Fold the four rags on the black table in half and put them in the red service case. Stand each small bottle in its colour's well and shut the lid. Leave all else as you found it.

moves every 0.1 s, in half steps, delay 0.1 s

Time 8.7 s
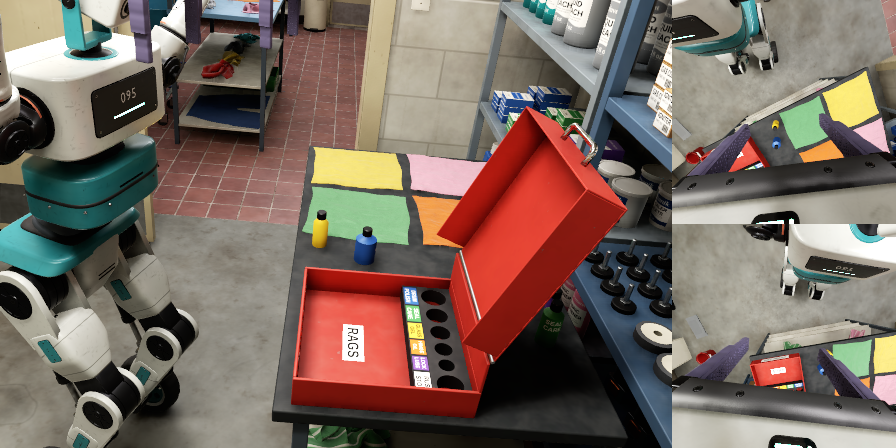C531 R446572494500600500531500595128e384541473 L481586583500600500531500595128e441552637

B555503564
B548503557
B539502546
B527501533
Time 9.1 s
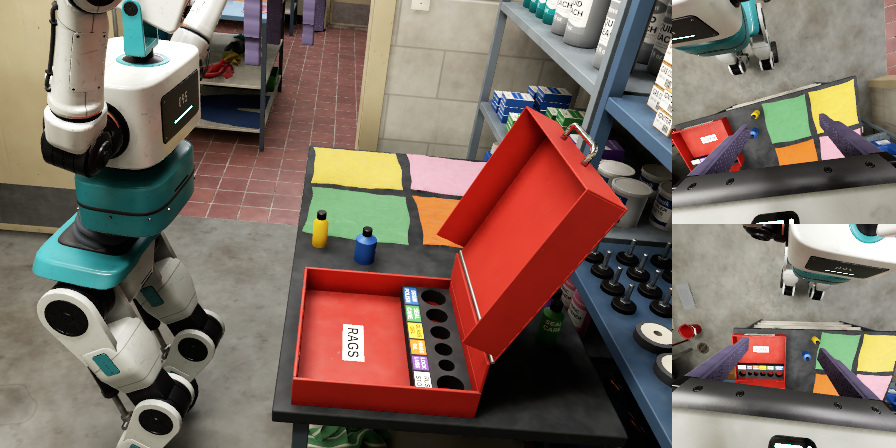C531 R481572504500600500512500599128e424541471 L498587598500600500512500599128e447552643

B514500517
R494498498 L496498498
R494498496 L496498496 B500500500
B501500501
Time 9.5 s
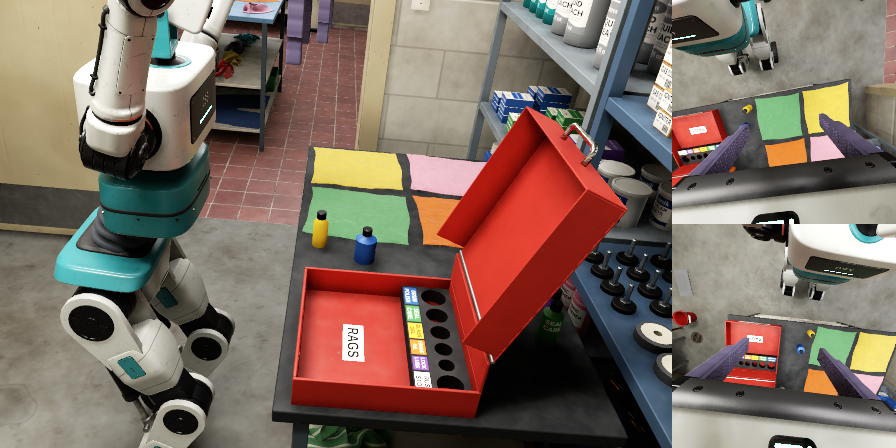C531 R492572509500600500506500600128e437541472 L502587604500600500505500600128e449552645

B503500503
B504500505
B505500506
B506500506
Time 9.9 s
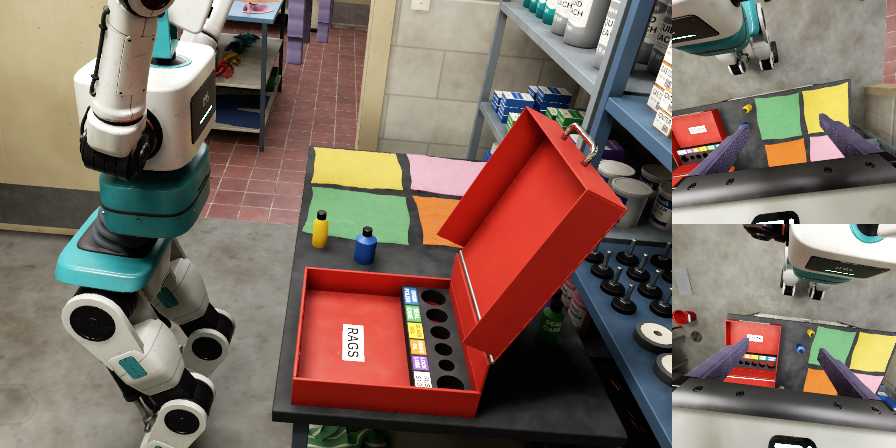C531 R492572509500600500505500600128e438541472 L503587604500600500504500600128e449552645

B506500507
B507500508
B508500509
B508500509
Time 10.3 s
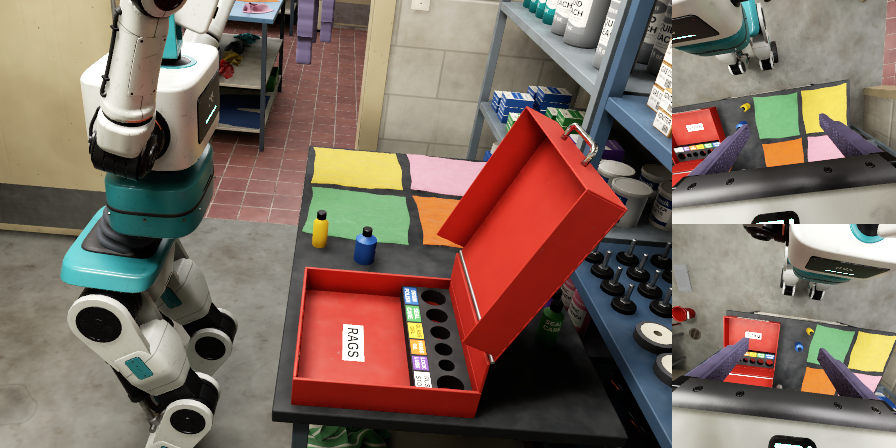C531 R496572511500600500503500600128e442541472 L504587606500600500502500600128e449552646

B508500510
B509500511
B510500511
B510500511
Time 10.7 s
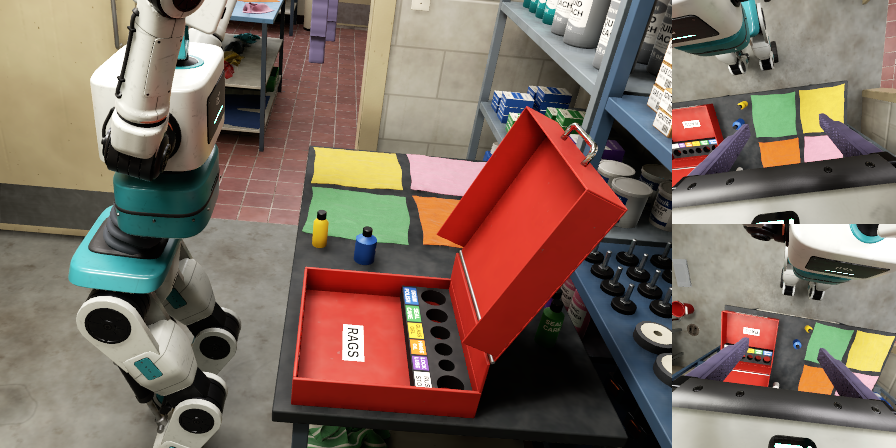C531 R501572513500600500499500600128e448541473 L506587609500600500499500600128e450552647

B510500512
B510500512
B511500512
B511501512
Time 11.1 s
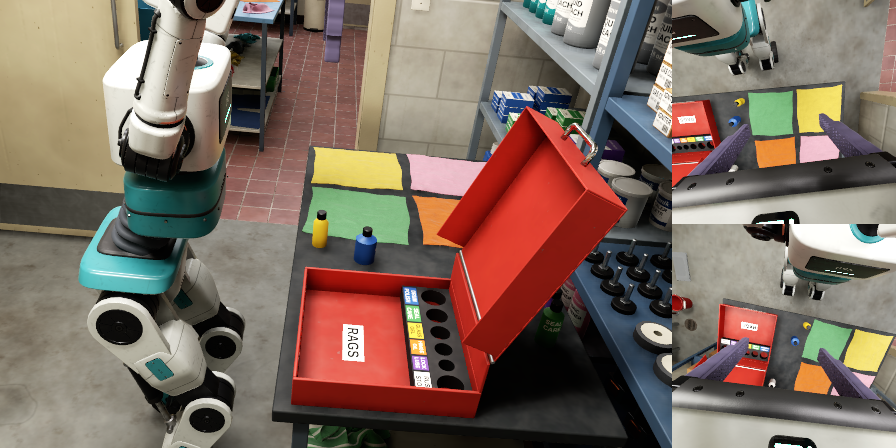C531 R506572517500600500496500600128e456541475 L508587612500600500495500600128e451552649

B510501512
B510500512
B510500512
B510500512
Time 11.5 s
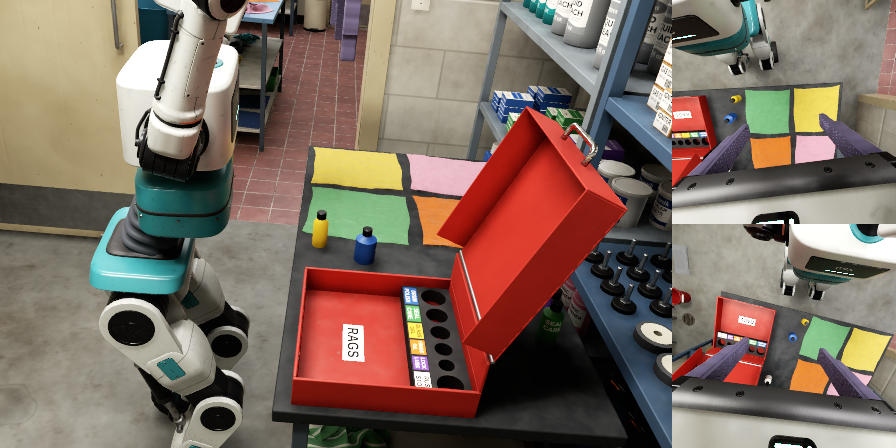C531 R512572521500600500492500600128e463541477 L510587616500600500492500600128e452552650

B509500511
B509500510
B509500510
R500500500 B508500509
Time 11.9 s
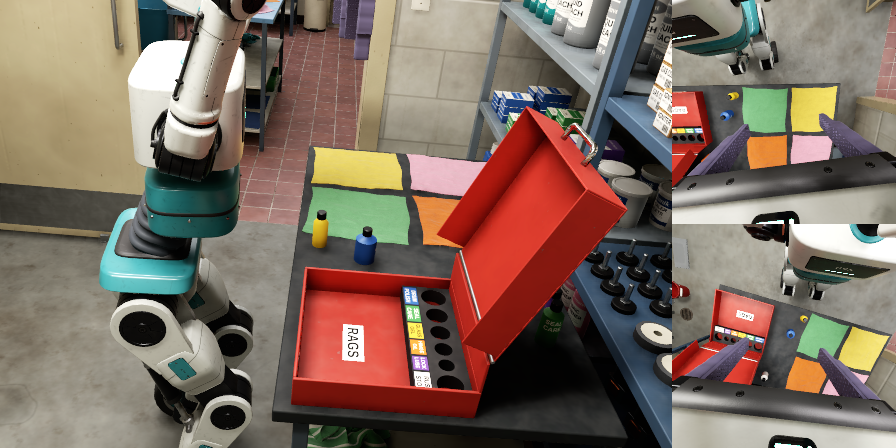C531 R517572524500600500489500599128e470541478 L512587619500600500488500599128e452552652

B507500508
B506500508
B506500507
B505500506
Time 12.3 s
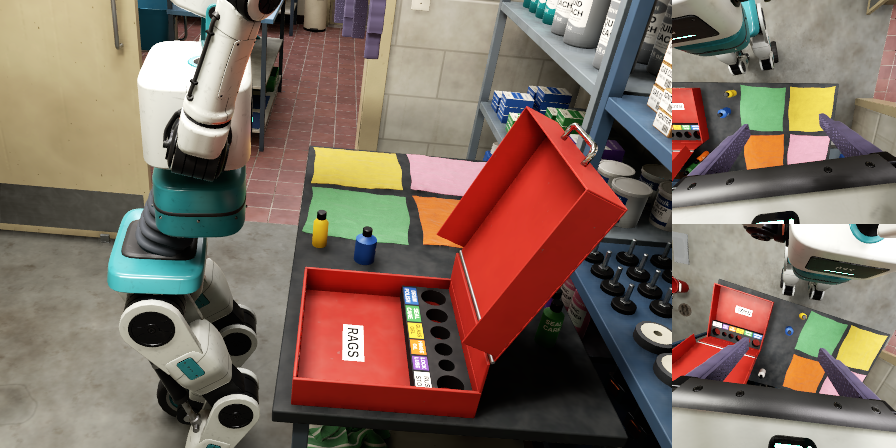C531 R521572527500600500486500599128e475541480 L514587622500600500486500599128e453552653

B504500505
B503500504
B503500503
hold
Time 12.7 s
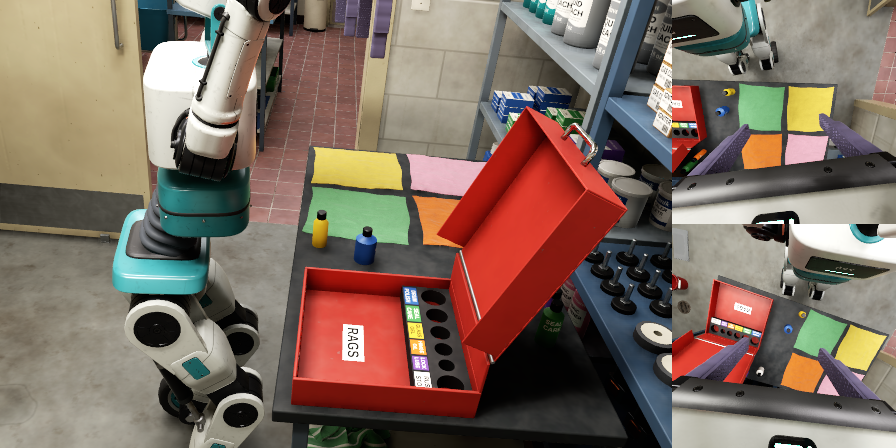C531 R524572528500600500484500599128e478541481 L514587624500600500484500599128e453552653

hold
hold
hold
hold
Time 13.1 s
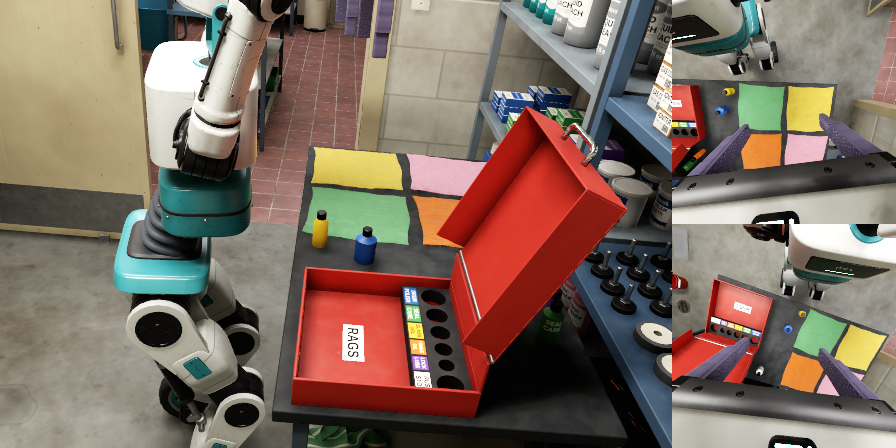C531 R524572529500600500484500599128e479541481 L514587624500600500484500599128e453552653

hold
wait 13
L500500502
L500498506500496498500
L498494512498492496500
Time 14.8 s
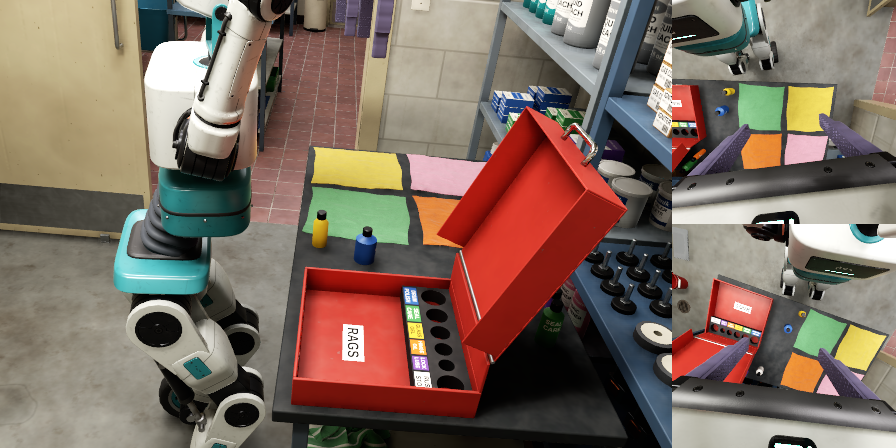C531 R524572529500600500484500599128e478541481 L515587624500600500484500599128e453552653

L495492518498488494500
L495492524498482492500
L493490530496478490500
L491486536496474490500e461504514
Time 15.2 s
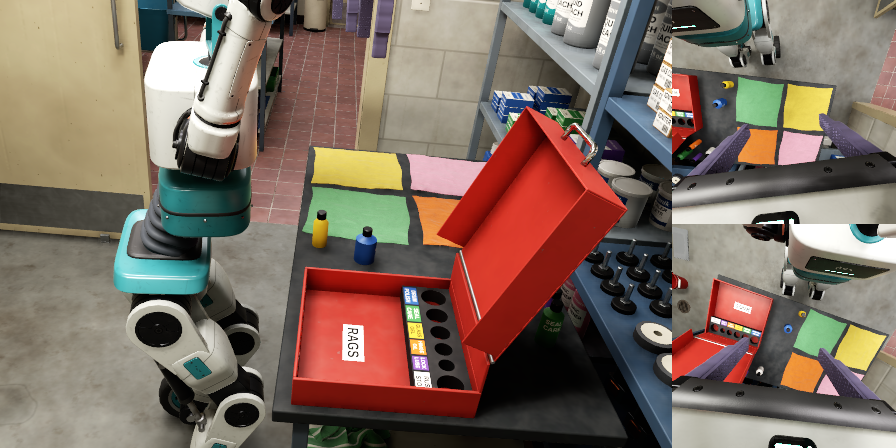C531 R524572529500600500484500599128e478541481 L514585628505600499474502597128e450552656

L488484542495470488500e455504514
L486486545493468486500e451512522
L484488551491466486500e449518526
L482488553487462483500e447524528
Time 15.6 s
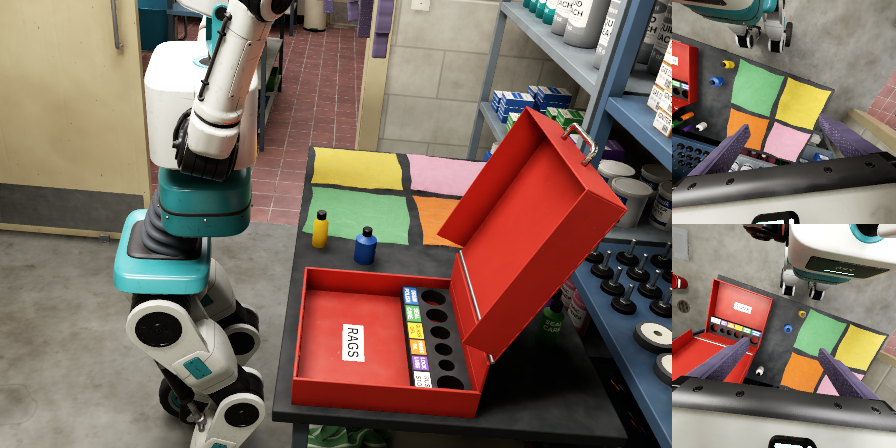C531 R524572529500600500484500599128e478541481 L511582637515599497454510588128e440554660

L480490555485460483500e445530530
L480494557483458483500e445534530
L482496555479458483500e445540530
L480500553477458483500e447548532
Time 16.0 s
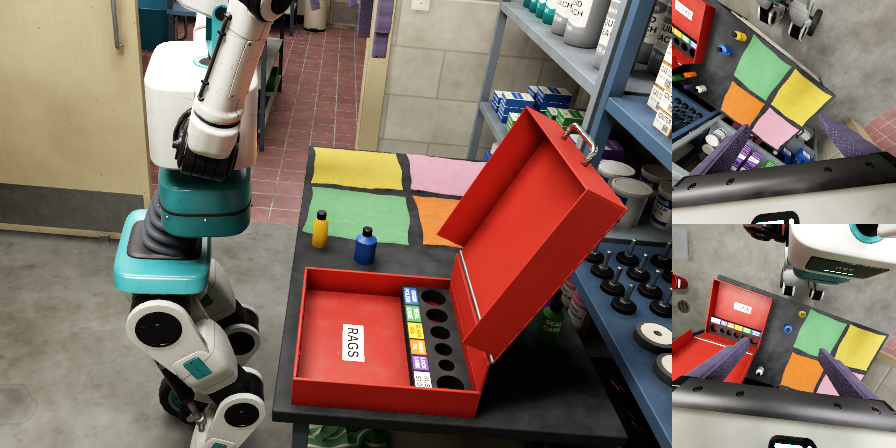C531 R524572529500600500484500599128e479541481 L507580649530595492432527568128e428561667

L482506551473458483500e451556532
L488512548471460485500e457562532
L494514542467462485500e465566533
L499518534465464487500e473570531
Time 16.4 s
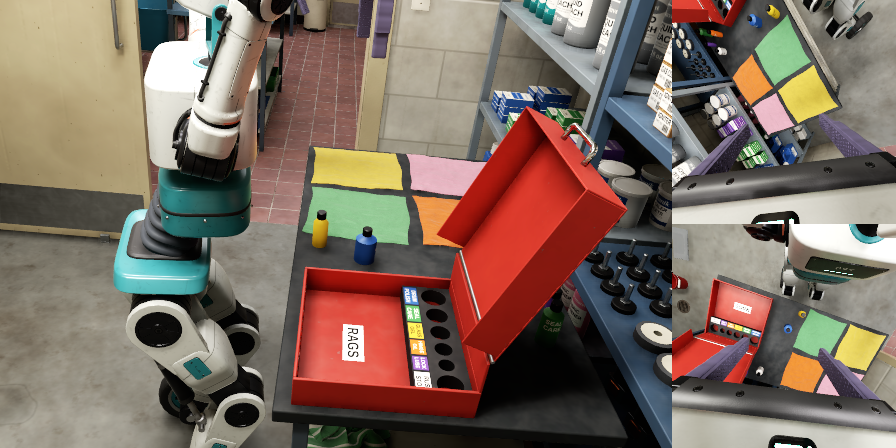C531 R524572529500600500484500599128e479541481 L503581661546587484420548536128e417573674

L505520524462466488500e483574529
L515520513460470488500e497574530
L524518503458474490500e507574528
L530514489458480492500e517570525
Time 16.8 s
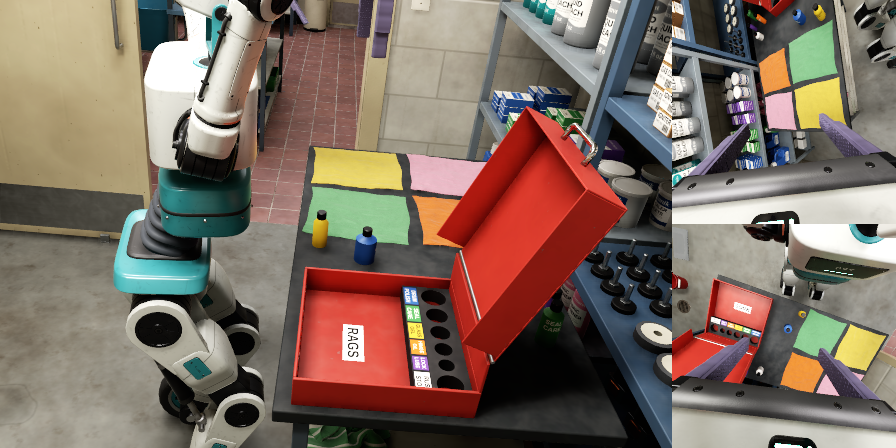C531 R524572529500600500484500599128e479541481 L505585666560575474422562498128e413590681

L537510476460484492500
L544506464460488494500
L550506450462492498500e553550518
L555510438466498505500e565544515
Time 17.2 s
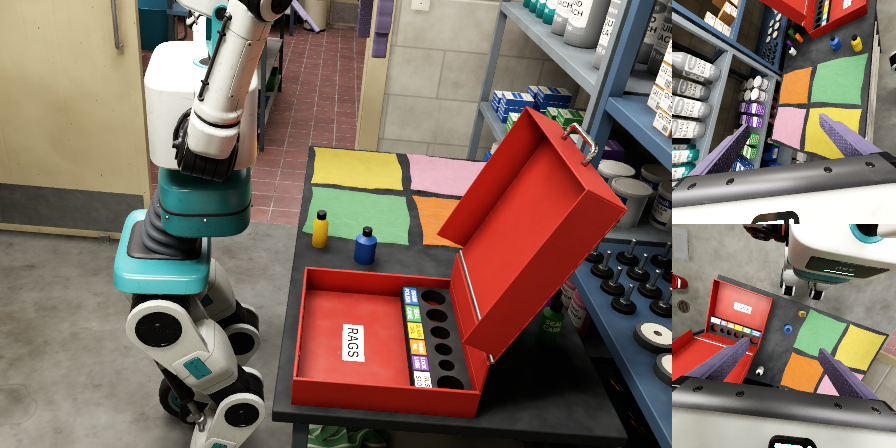C531 R524572529500600500484500599128e478541481 L513588661569561460427561468128e420605686

Re500500498 L561522426472504509500e578536509
Re500500500 L563538425481506515500e580526505
Re498500502 L557556424493510520500e576514499
L551576430501514522500e568508497
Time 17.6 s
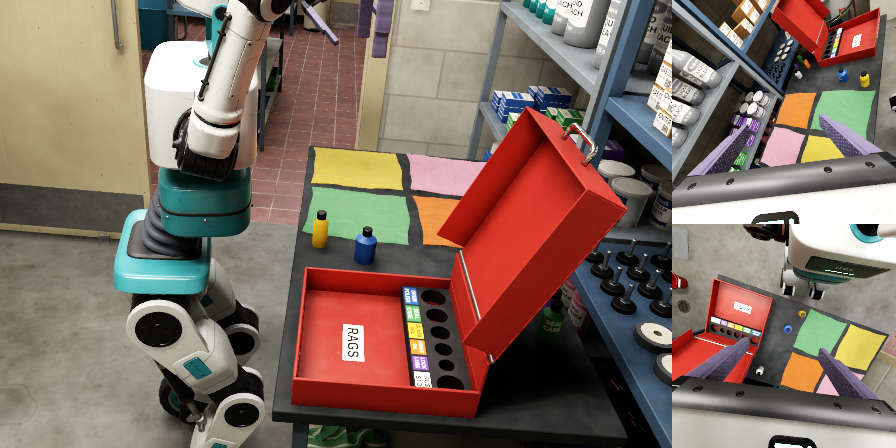C531 R524572529500600500484500599128e478541481 L526593646564556447423547457128e436614689

Re498498498 L545588438507514522500e560504494
L536594443511514522500e556500492
Re500502500 L526592445515516523500e554496490
Re500504500 L518592449517516523500e553490488
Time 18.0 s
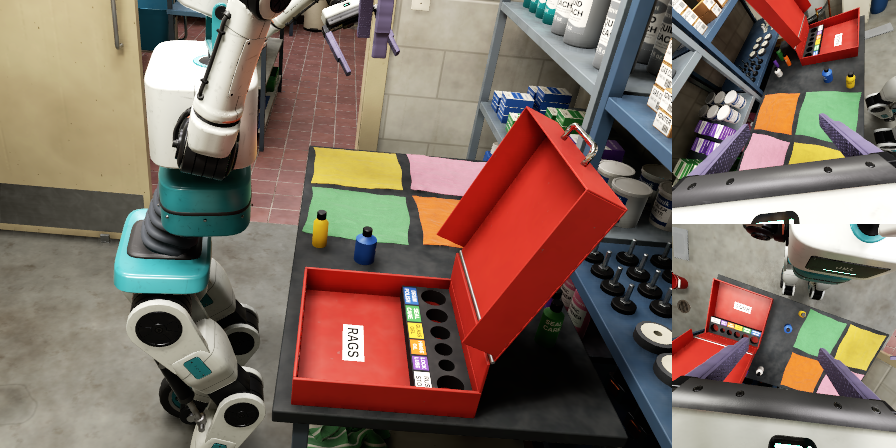C531 R524572529500600500484500599128e478540481 L536612631547568444412534468128e451615687

Re500504500 L512588452519514521500e549490486
L506584458519514519500e545488484
L501580464521514517500e543486484
L499574470521512515500e543486482
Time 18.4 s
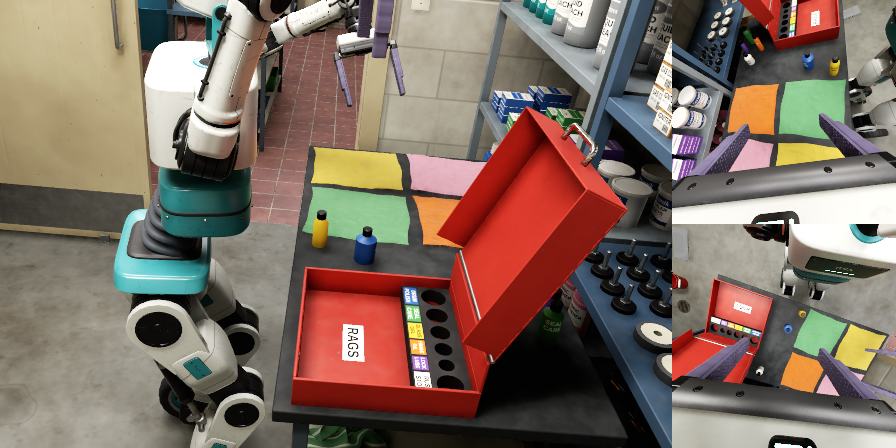C531 R524572529500600500484500599128e478541481 L539632620528582450404522483128e462612684

L495568478521512515500e537486484
L493562484521512513500e533482483
L492558490521510513500e531482483
L490552494520508511500e529484483
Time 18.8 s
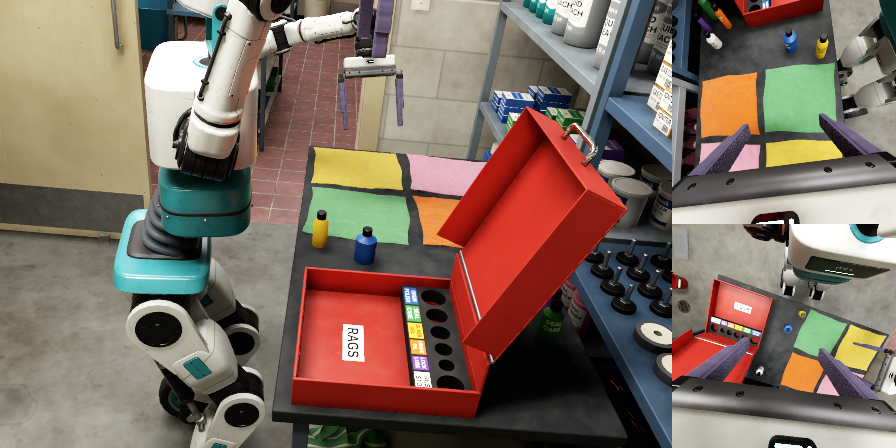C531 R524572529500600500484500599128e478541481 L538647615513592463401513495128e470609680

L490544498518508509500e521484487
L492538502516508507500e516486489
L492534504516506507500e519486487
L494528504514504507500e516490489
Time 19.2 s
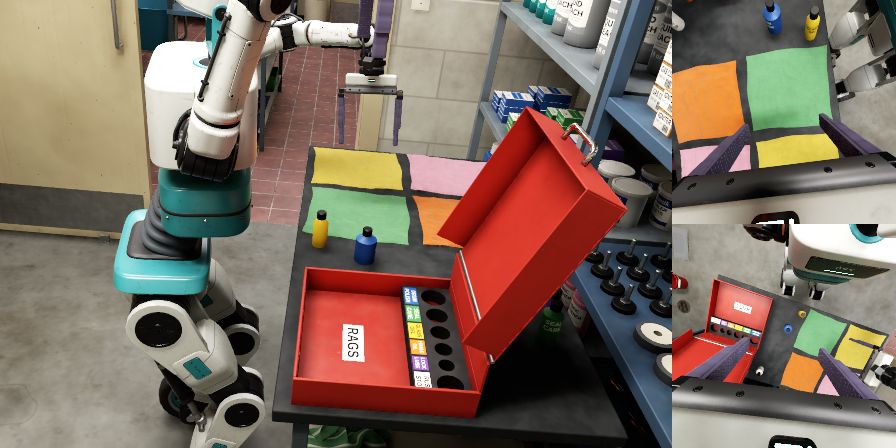C531 R524572529500600500484500599128e478541481 L536658614504597476400505503128e476606677

L494522504510504504500e512492491
L496518506508504504500e506490494
L496512504506502502500e506492494
L498506502504500500500e504496496
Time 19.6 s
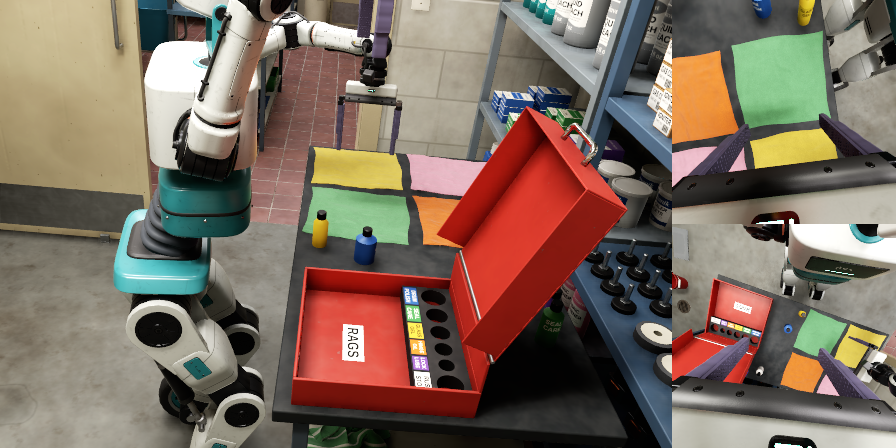C531 R524572529500600500484500599128e478541481 L535663615500599484400501507128e479603675

L500504500502500500500e502498498
L500502500e504504498
Le500500500
hold
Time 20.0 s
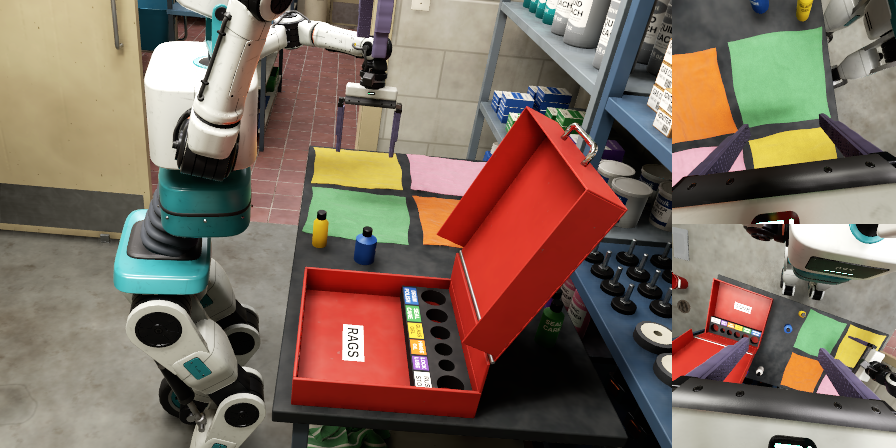C531 R524572529500600500484500599128e478541481 L535664615499599486400500507128e479603674

R500500500500500500460 L500498500500500500460
R500506502500502500460 L500500500500500500460
R502516506500508500460e506502490 L500502500500500500460
R502526508502514502460e511504484 L500504500500500500460
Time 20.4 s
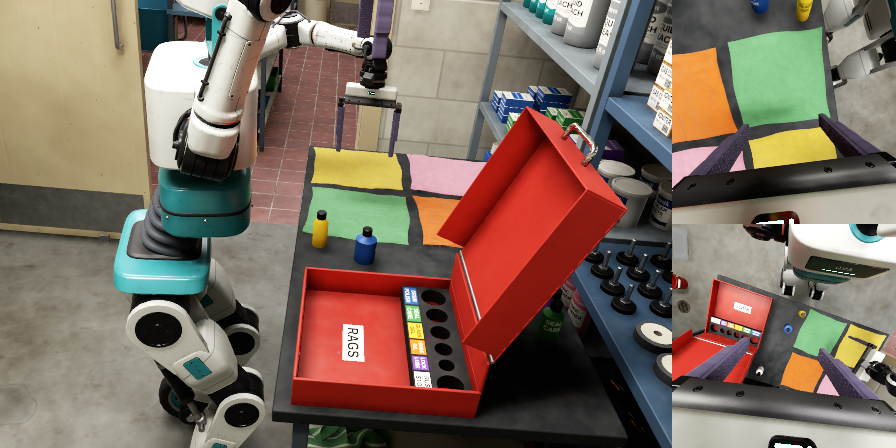C531 R524573529500600500485500599125e478541481 L535664615499599486400500507116e479603674

R502538512502518502460e515508483 L500506500500500500466
R503550518502524502472e519512481 L500506500
R505556520502528502500e527514477 L500506502
R503560520502530502500e531516477 L500508500
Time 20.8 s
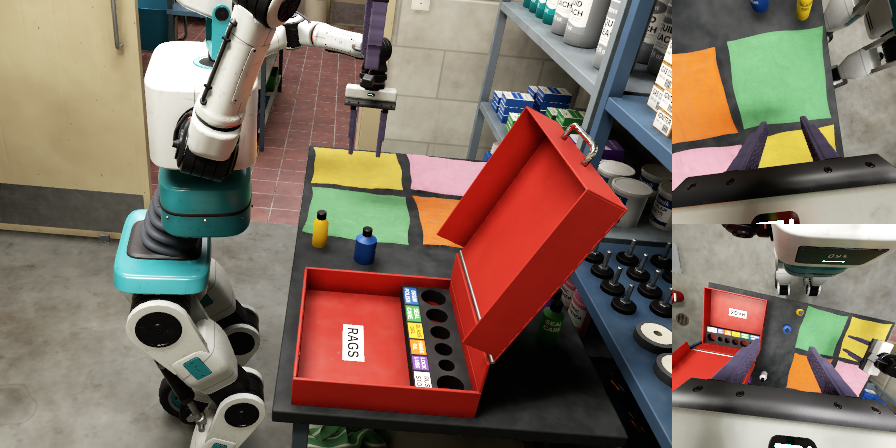C531 R525581532499600501499499600083e481543477 L535665615499599486400500507060e479603674

R503560520502530502500e533520479 L500508500
R503560522502530502500e535522481 L500506500
R503560522502530502500e537522484 L500506500
R505560522502530502500e528518489 L500508500
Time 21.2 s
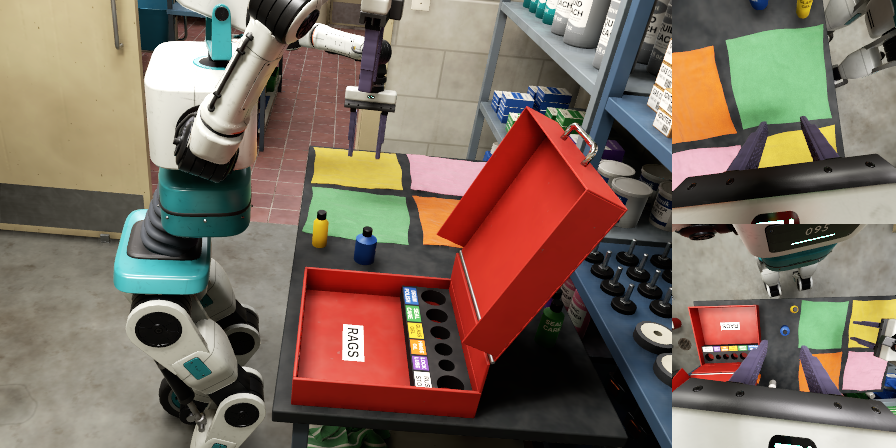C531 R525595537498600502522498598060e489547473 L535667616499599486400500507060e479604675

R505562522504530502500e520514495 L500508500
R503562522504532502500e524518495 L500508500
R503560520502532502500e522514499 L500508500
R505560522502530502500 L500508500
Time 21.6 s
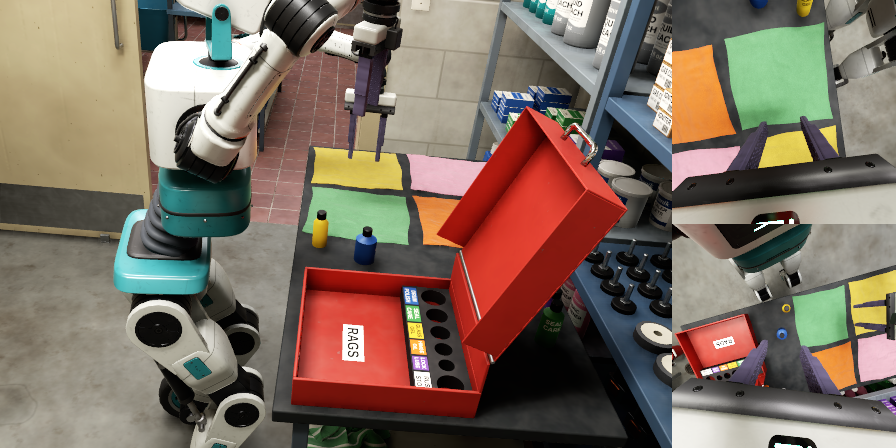C531 R526608541497600505545497589060e495551472 L535668615499599486400500507060e479604675

R505560522502530502500 L500506500
R505560522502530502500 L500506500
R505560522502530500500 L500508500
R503560520502530500500e520512507 L500508500
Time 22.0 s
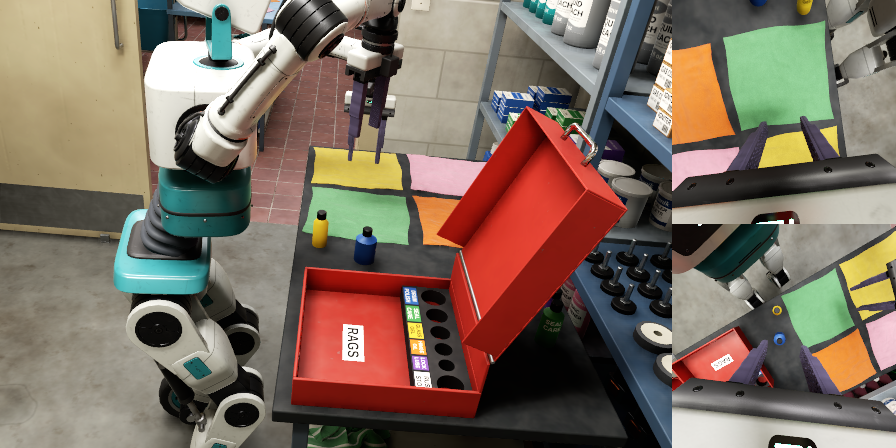C531 R527622546497600506565497576060e498552474 L535670615499599486400500507060e479605675

R503560520504530502500 L500506500
R505560522504530502500 L500508498
R505560522502530502500 L500508500
R503560522502530502500 L498508500
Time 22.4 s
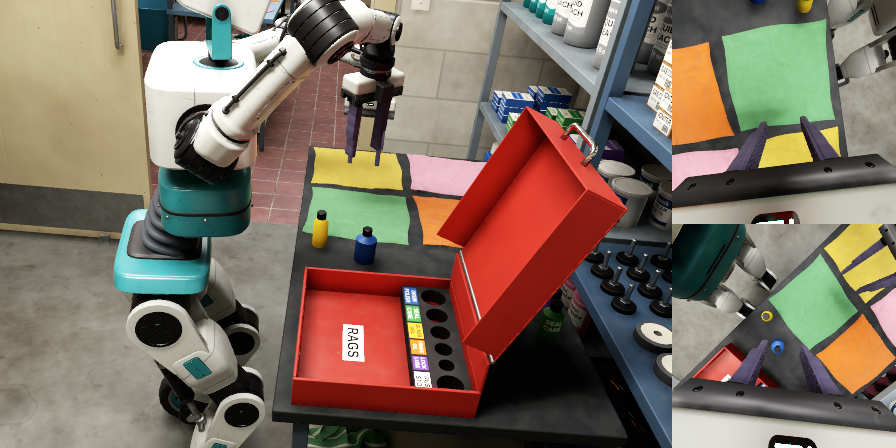C531 R528636551497600509581497559060e502554477 L535672615499599486400500507060e479606675

R505560520502530502500 L500508500
R505560522502530500500e509502532 L500508500
R505560522504530500500e507502534 L500506500
R505560522504530502500e510504536 L500506502
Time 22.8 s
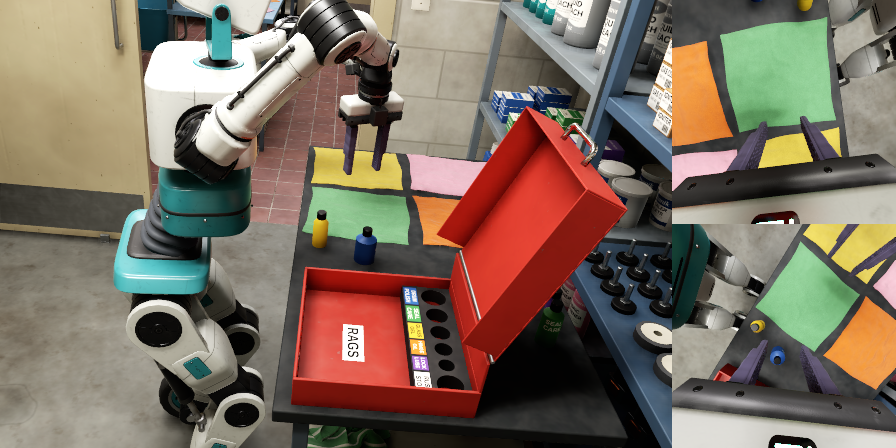C531 R529649556498599510592498538060e505556483 L535673615499599486400500507060e479606675

R505560520502530502500e512508539 L500508500
R505560520502530502500e510510540 L500508500
R503560522502530502500 L500506500
R503556520502528500500 L500506500
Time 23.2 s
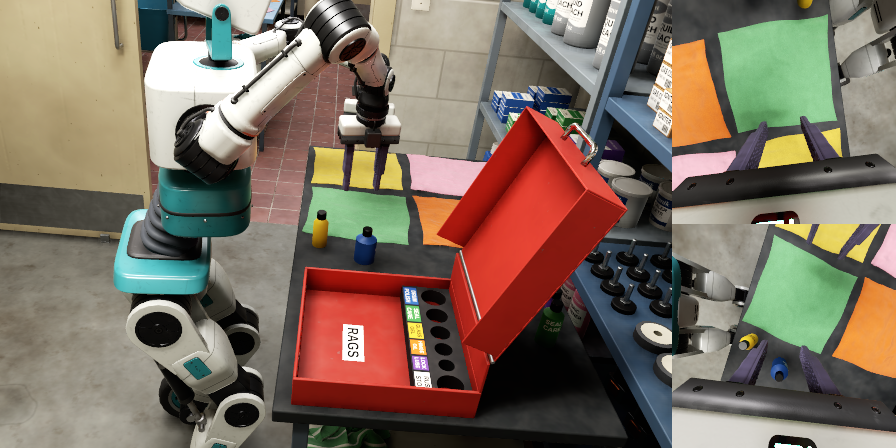C531 R530663561499599512599499516060e508557492 L535675615499599486400500507060e479607675

R505550518502524500500 L500506500
R503540514502518500500 L500504500
R502528510502514500500 L500504500
R500516504502508500500
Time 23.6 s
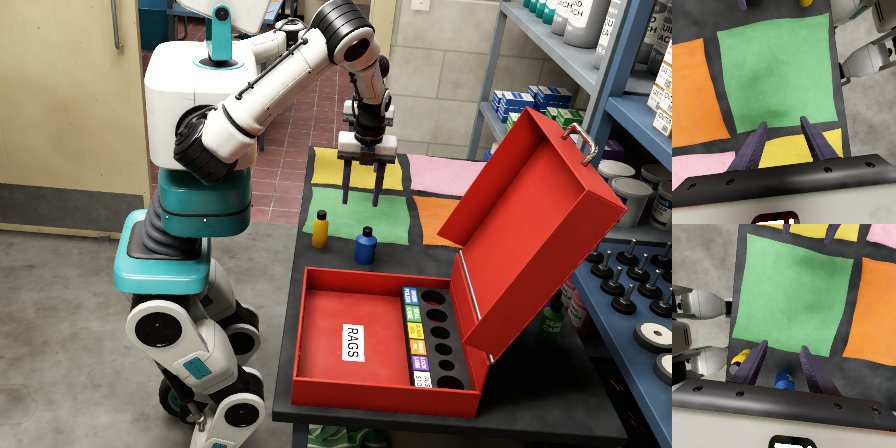C531 R531674565501599513600500497060e510560501 L535676615499599486400500507060e479608675

R500506502500504500500
hold
hold
R500500500 L500502500
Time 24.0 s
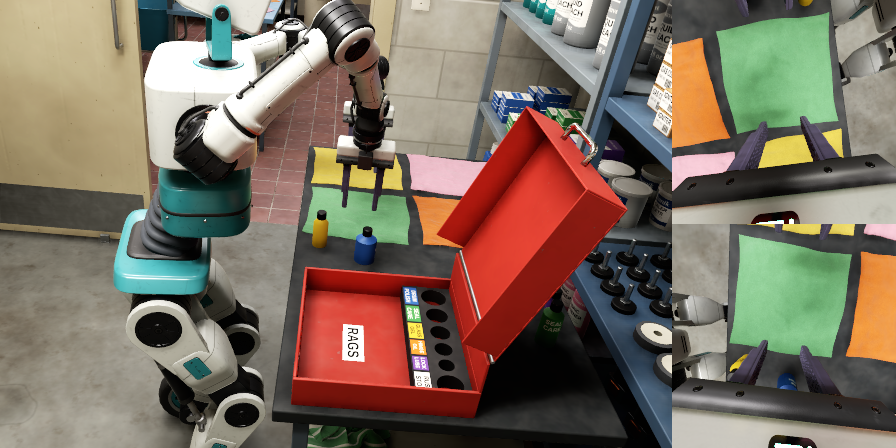C531 R531676566501599514600500493060e510561503 L535676615499599486400500507060e479608675

R500510500 L500510500
R500522500 L500522500
R500534500 L500536500
R498544500 L498544500
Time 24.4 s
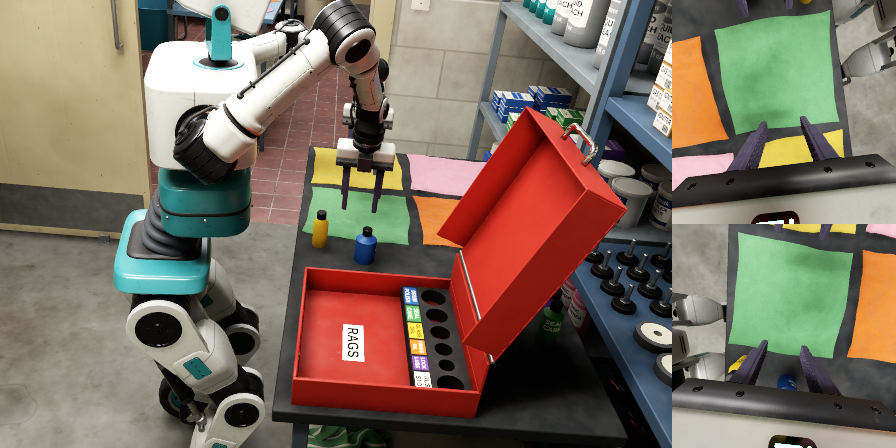C531 R531679566501599514600500493060e511562504 L535679616499599486400500507060e479609675

R498548502 L498548502
R498546502500498500500 L500546502
R500538500 L498538502
R500528500 L498526500
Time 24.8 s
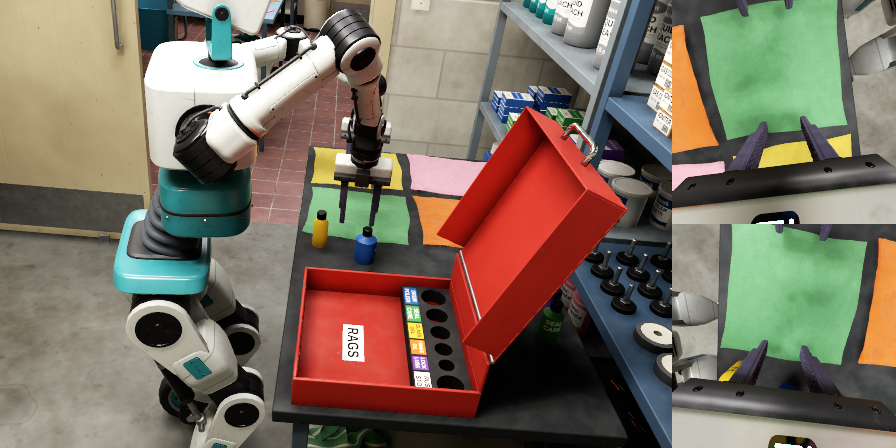C531 R531689566501599513600500493060e514566509 L534689616499599486400500507060e480613675

R500516502 L500516500
R500510500 L500510500
R502510500 L500512500
R500512500 L500512500
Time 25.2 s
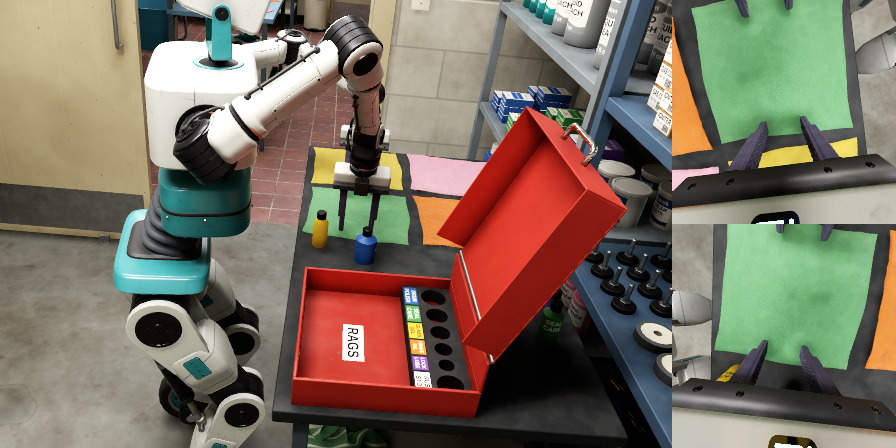C531 R531693566501599513600500494060e515569511 L534693616499599486400500507060e480615675

R500510500 L500510500
R500508500 L500508500
hold
hold
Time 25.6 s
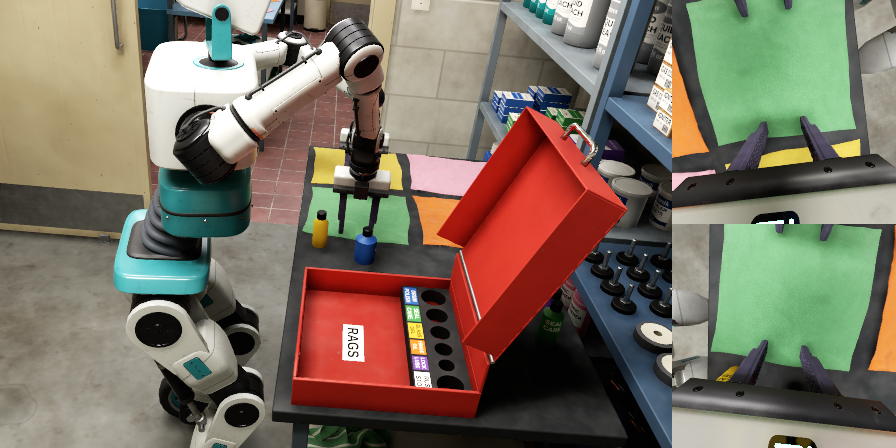C531 R531696566501599514600500494060e516570512 L534696616499599486400500507060e480616675

hold
R500504500 L500504500
hold
hold
R500504500500500500491 L500504500500500500491
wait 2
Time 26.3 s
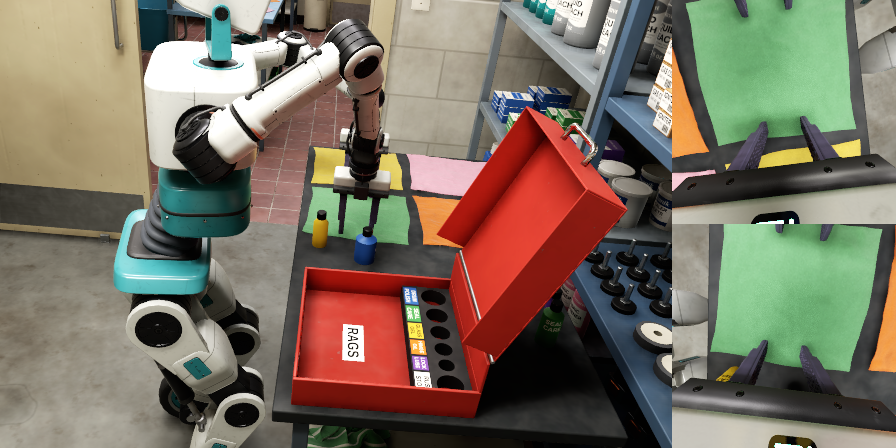C531 R531696566501599514600500494060e516570512 L534696616499599486400500507059e480616675

L500504500500500500491
R500504500500500500491
L500504500500500500491
R500504500500500500491
